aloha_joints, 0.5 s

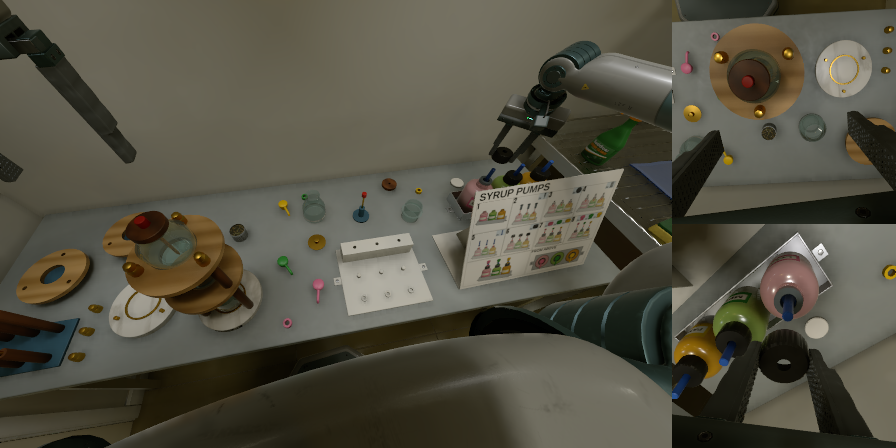R joints 100 80 -103 96 -102 81 -112, 550 -651 1028, 15 -19 -97, 78 63 0, 47. L joints 130 51 -99 118 -57 98 -113, 455 257 1281, 0 0 -100, 0 100 0, 128. Torso joints 775. Base. Head -15 55. Camera 124 -20 1489, 55 -15 -82, -26 -97 0
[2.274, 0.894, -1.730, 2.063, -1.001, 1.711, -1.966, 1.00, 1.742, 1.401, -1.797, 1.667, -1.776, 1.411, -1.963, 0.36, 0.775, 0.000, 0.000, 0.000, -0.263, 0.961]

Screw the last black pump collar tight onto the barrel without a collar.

[2.273, 0.894, -1.730, 2.062, -1.001, 1.711, -1.966, 1.00, 1.683, 1.424, -1.818, 1.751, -1.816, 1.352, -1.882, 0.31, 0.775, 0.000, 0.000, 0.001, -0.264, 0.961]
